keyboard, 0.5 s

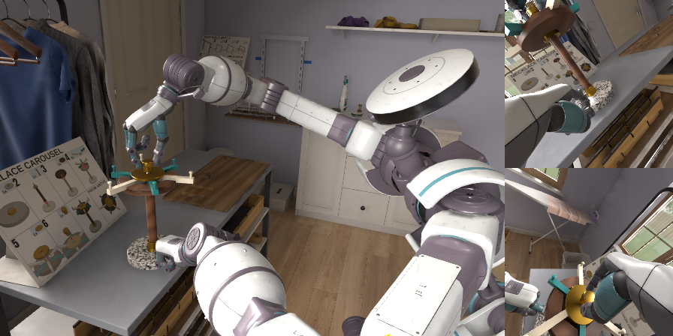R -264 353 907, -1 100 -1, -85 -1 -52, 13, tips 20 35 154, 24 81 155, 9 55 88. L -194 638 799, -20 97 17, 76 26 -60, 0, tips 45 -96 117, 40 -136 150, 8 -50 80. Base. Camera 1469, 1 37 93, 100 -4 0

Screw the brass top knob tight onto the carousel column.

R> z2 thumb -16 -8 2 index 12 8 2 L> index 1 0 -1
